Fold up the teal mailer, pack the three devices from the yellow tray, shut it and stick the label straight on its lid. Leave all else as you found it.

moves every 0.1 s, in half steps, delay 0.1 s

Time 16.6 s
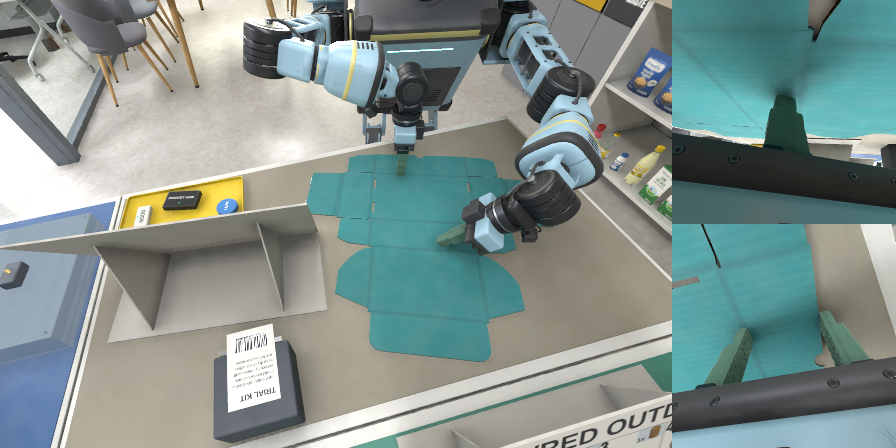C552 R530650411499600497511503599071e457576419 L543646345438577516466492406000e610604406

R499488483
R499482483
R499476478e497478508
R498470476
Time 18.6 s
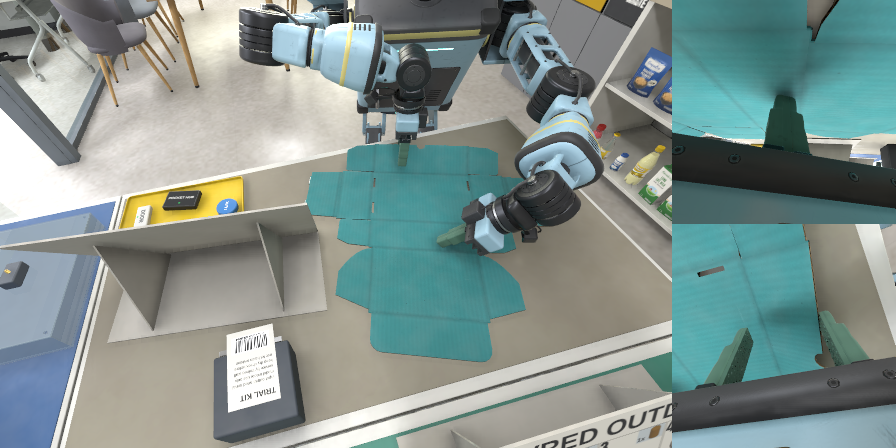C552 R530635406499600497511503599071e456569421 L543646345438577516466492406000e610604406

R493412445e501462517
R492414436
R491420427
R491428421
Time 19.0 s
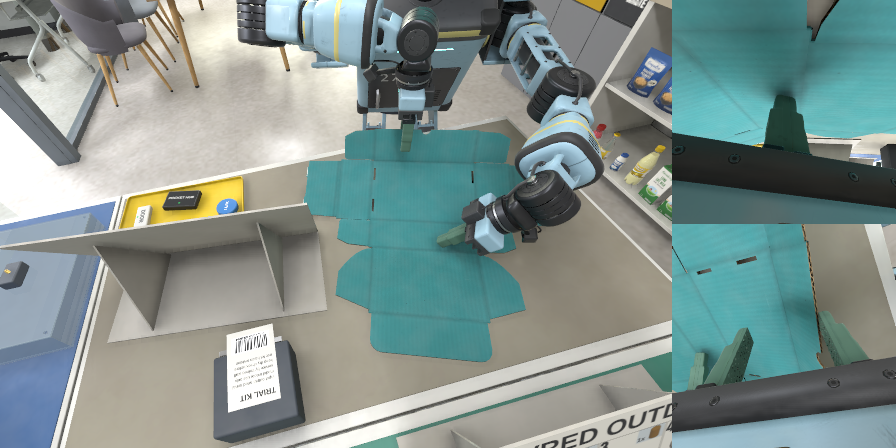C552 R528616394499600497512503599071e457562424 L543646345438577516466492406000e610604406

R490438416
R491446415
R490458416
R490468423
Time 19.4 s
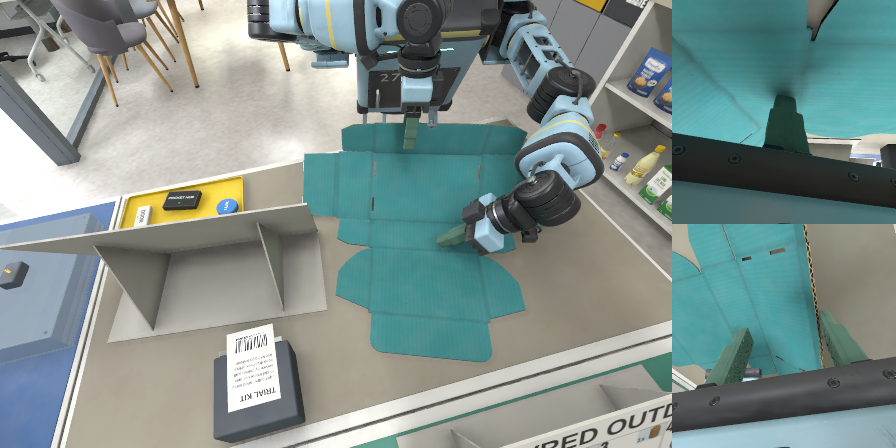C552 R527605380499600497512503599070e462561423 L543646345438577516466492406000e610604406

R491480434
R492490449
R496498469
hold
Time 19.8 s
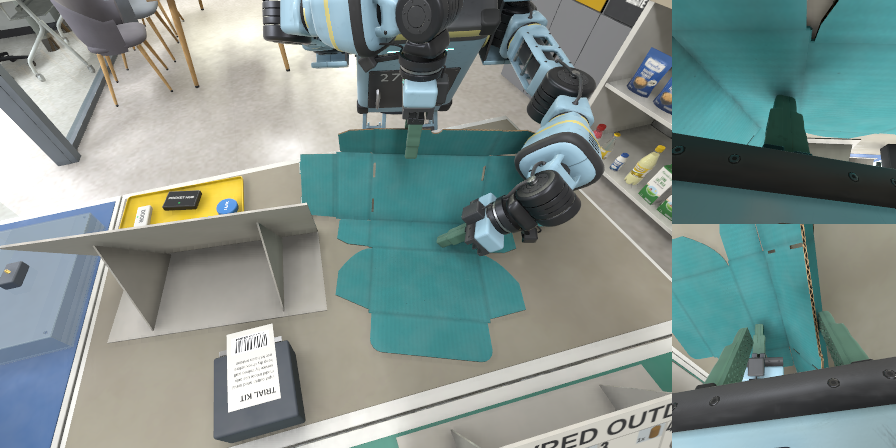C552 R525600368499600497512503599071e471562420 L543646345438577516466492406000e610604406

hold
hold
R502510520503500499460e485494506
R507518549507500498460e469494511
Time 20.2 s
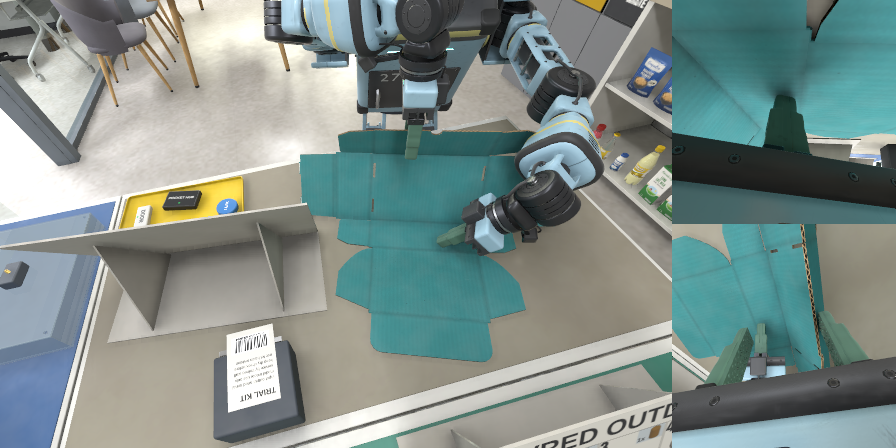C552 R525600369499600497512503599070e471562420 L543646345438577516466492406000e610604406

R507526561504500499460e463496511
R507532559502502501460
R506530551502502501466
R504528537
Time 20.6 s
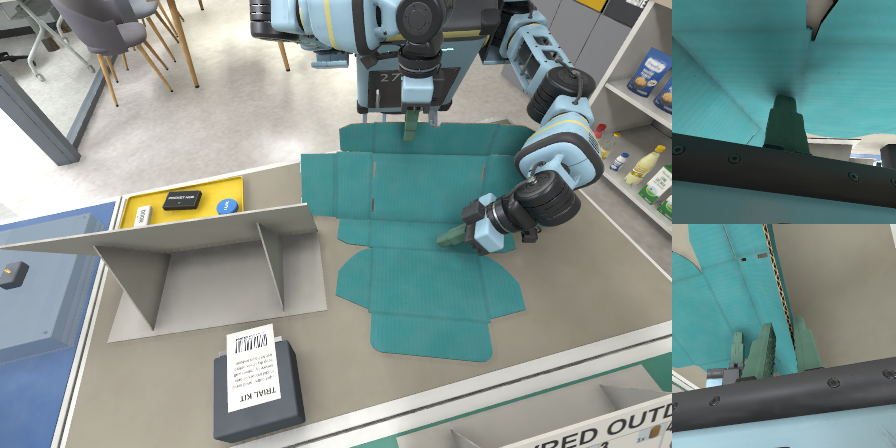C552 R527606382499600500512500599013e464561422 L543646345438577516466492406000e610604406

R504530533
R503534535
R503538535
R504542533 L501524503502500494500
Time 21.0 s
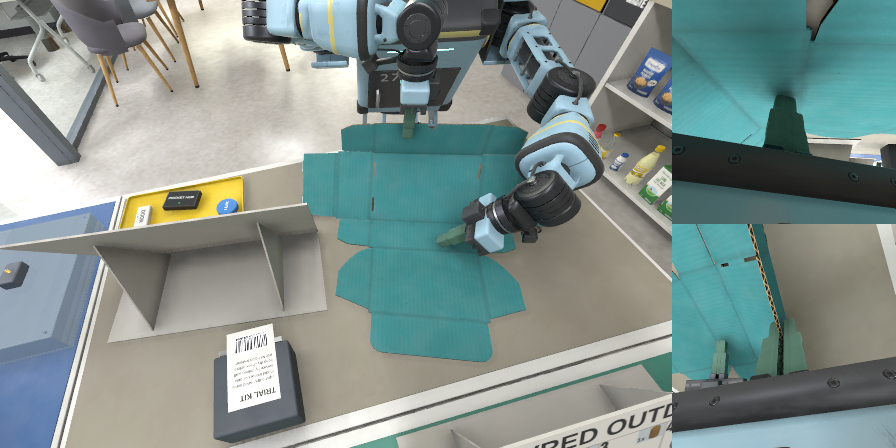C552 R528613391500600499512501599002e459562423 L543646345438577516466492406000e610604406

R504550533 L511488506503494491500
R504558531e489516496 L523446512503488486540
R503566528e491518495 L550426521502484488540
R504572527 L575442536502482488540
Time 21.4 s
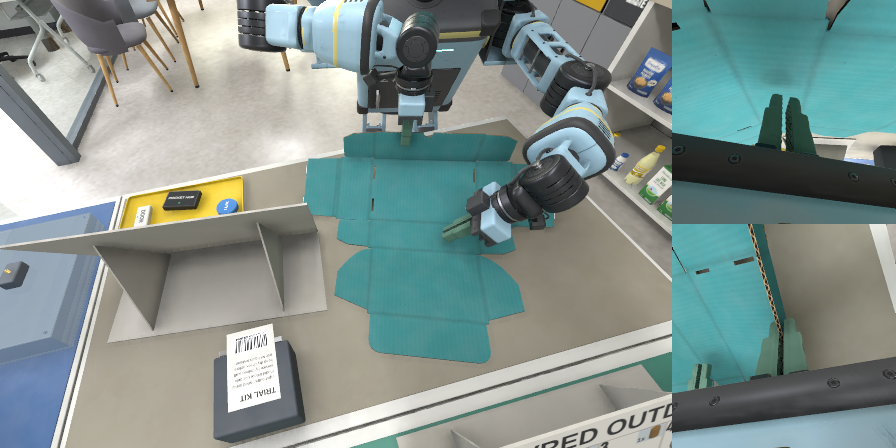C552 R529623397500600499512501599002e457565423 L547639347443581513471495404013e616601406

R502572520503500499500 L592466541504482489540
R501562511 L595478543503484491540e611472535
R501540504 L597488545503486491540
R501518504 L598496552503488492500
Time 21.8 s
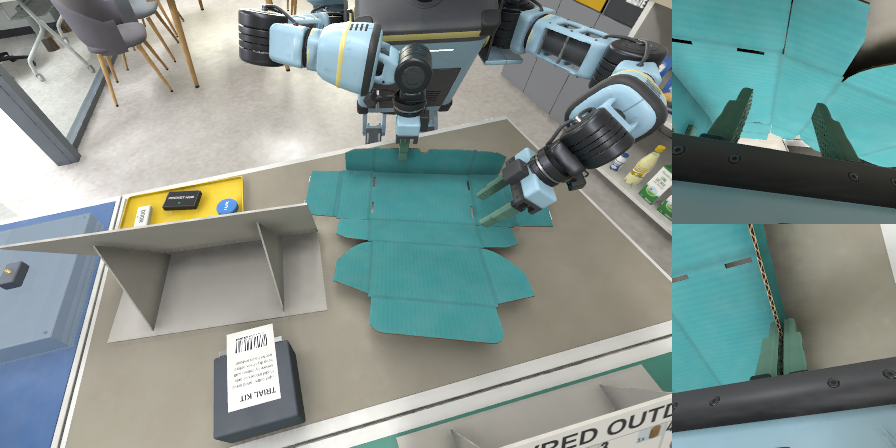C552 R529638400500600499511501599002e456571420 L569632357449585507485499401078e646592414

R508508515 L602512568502492494500
R514504528503498499500 L607526584501494498500
R519502538503494499500 L610536600502496501500e614514595
R521502543503494499500 L607536603502496501500
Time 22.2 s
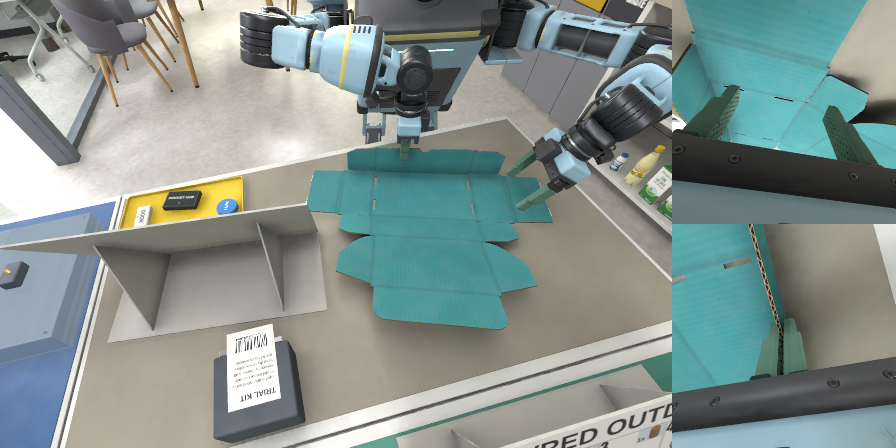C552 R531638404500600499511501599002e457571420 L589636372450586504490499400089e664593425

R521502543503494499500e515488499 L574522582500496500500
R518502535e513490498 L535510552
R509502518 L513514525503500499500
R503504505503498499500 L504524508
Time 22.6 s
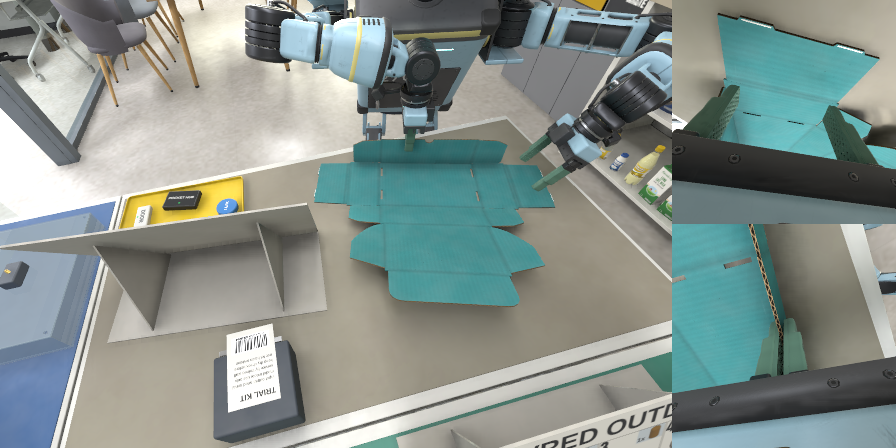C552 R535638412500600499508501600002e460569420 L602641388450587503493499400089e680596444

R501504503 L500528500
L500526500
L500524500
R501504503503498499532 L500520500
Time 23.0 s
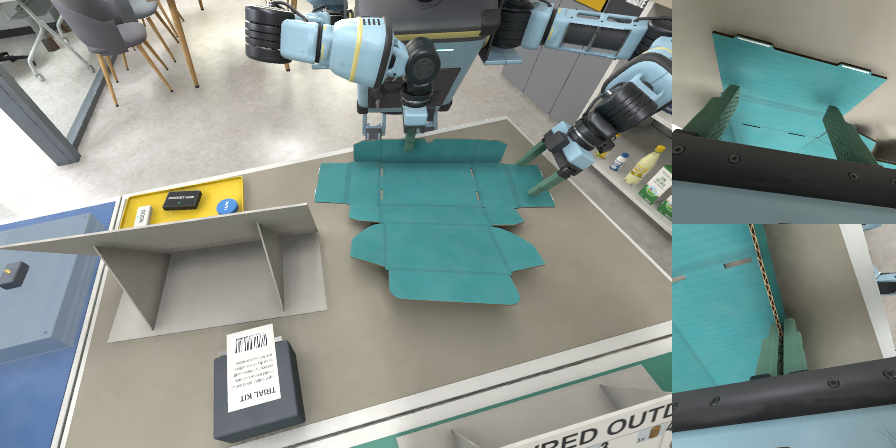C552 R535638412500600499508501600002e460569420 L602646388450587504493500400089e680597444

L500512500
hold
hold
hold
